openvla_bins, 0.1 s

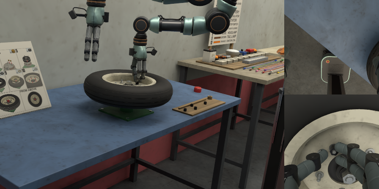R -22 -73 1667, -8 96 27, 45 28 -85, 10, tips 0 -14 146, 12 13 146, -12 13 147. L -157 -136 1221, -9 96 27, -1 -27 96, 126, tips 0 75 145, 12 -74 147, -12 -74 147. Base. Camera 528, 9 -96 -27

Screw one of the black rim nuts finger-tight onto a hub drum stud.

127 129 128 132 87 116 21 128 128 128 128 128 128 128 128 128 128 128 128 128 128 128 255 128 128 128 128 128 128 128 128 128 128 128 128
